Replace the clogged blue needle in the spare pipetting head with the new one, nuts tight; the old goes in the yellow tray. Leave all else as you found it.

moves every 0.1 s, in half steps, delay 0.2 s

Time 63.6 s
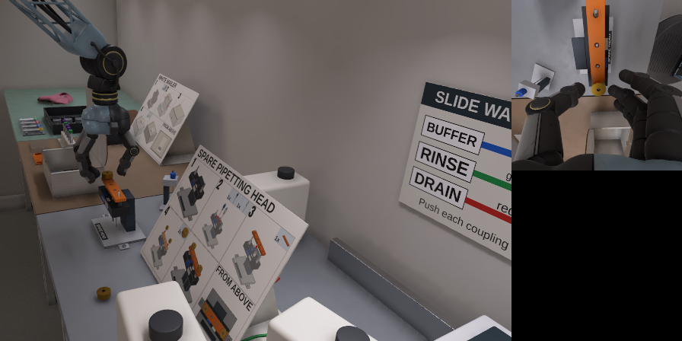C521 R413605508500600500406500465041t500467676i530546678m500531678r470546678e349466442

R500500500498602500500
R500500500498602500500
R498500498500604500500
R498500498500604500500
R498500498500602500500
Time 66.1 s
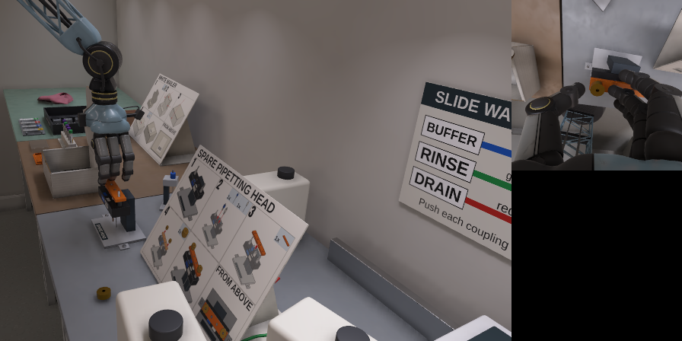C521 R413605508500600500546500411041t500467676i530546678m500531678r470546678e325463493

R500502500498602500500
R500500500498602500500
R500502500498602500500
R502502498498602500500
R502504498498604500500
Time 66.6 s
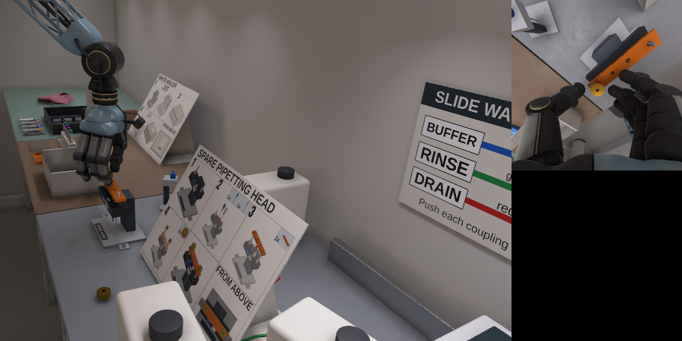C521 R413605508500600500458500409041t500467676i530546678m500531678r470546678e321467504

R502502500498604500500
R500502500498602500500
R500502500500578498500
R500502500500538498500
R500500498500510500500
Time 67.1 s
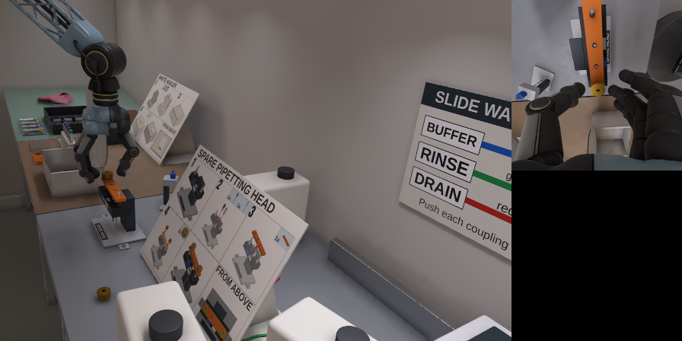C521 R413606508500600500403500475041t500467676i530546678m500531678r470546678e317473515

hold
hold
Rt500512500m500489501
Rm500484497
Rt500511500m500483496
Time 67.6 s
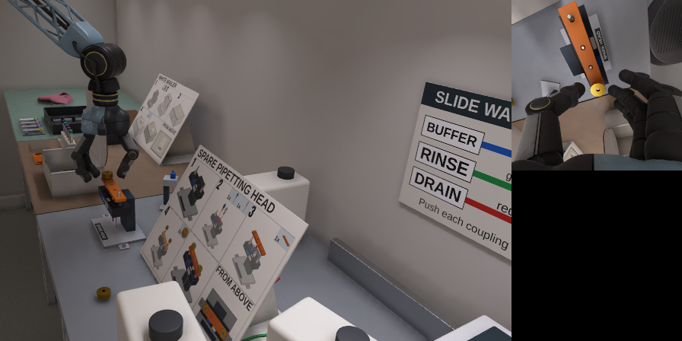C521 R413606508500600500401500485041t500467676i530546678m500531678r470546678e317473516

Rm500481493
Rt500504500m500481493
Rt500507499
Rt500509498
Rt500512497
Rt500513496
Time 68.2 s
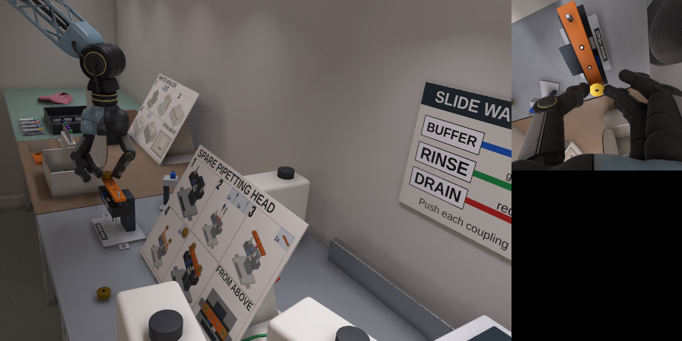C521 R413606508500600500401500485021t500477677i530546678m500521677r470546678e317473516

Rt500515495
hold
hold
hold
R500498498500460500500
R500498500500420500500
